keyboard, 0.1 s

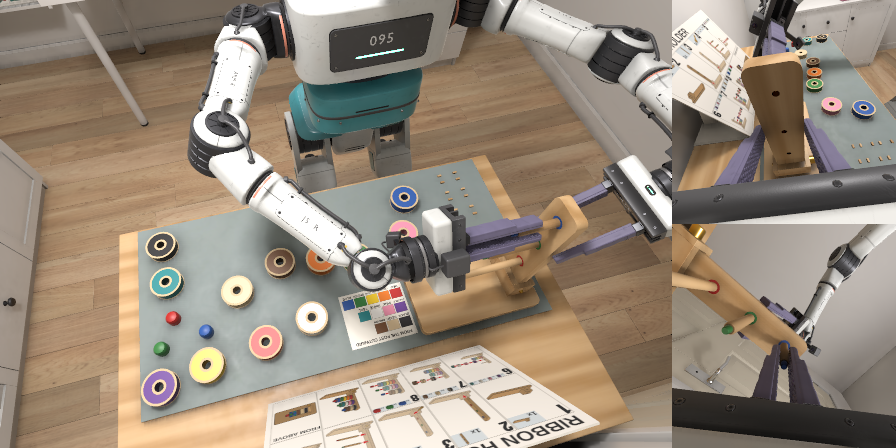R 296 536 285, 97 -2 25, -15 -84 52, 13. L 363 603 303, -80 57 -21, -25 0 97, 60. Base. Camera 799, -1 88 48, 100 1 0

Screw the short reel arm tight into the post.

R> i5 j1 x13 L> x10
